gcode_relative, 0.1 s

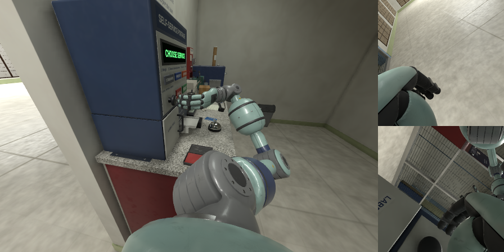R 190 -572 1168, 100 -1 0, 1 100 -4, 51, tips 13 19 125, 22 85 126, 4 84 126, -12 80 122. L 380 -57 1294, 0 0 -100, -100 0 0, 96, tips 15 12 123, 21 -106 124, 4 -106 125, -13 -107 122. Camera 66 -90 1309, 18 -87 -46, -98 -21 1

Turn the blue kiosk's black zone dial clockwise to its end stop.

T1 G91 G1 X-16.1 Y-0.1 Z0.1 A0.0 B0.0 C0.0 S74.6
T1 M100 (thumb) 0.8 -3.8 -0.4
T1 M100 (index) 0.0 3.3 0.1
T1 M100 (middle) 0.0 3.9 0.0
T1 M100 (ring) 0.0 3.9 0.0
